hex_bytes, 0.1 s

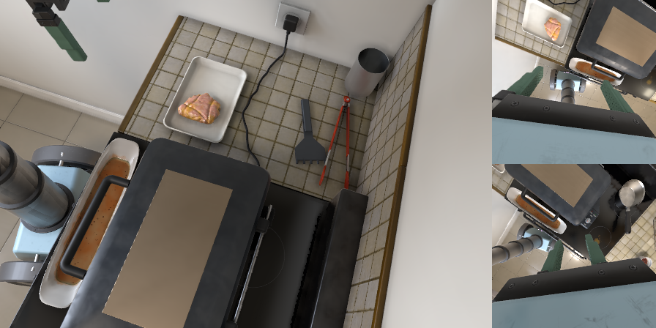R -328 457 -15, 33 94 10, 52 -9 -85, 42. L -201 465 426, 19 98 -4, -14 -2 -99, 110. Camera 883, 7 92 40, 100 -8 0

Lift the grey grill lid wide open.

7FB78190880B8327CB9D28237A48BE7F782E81C000
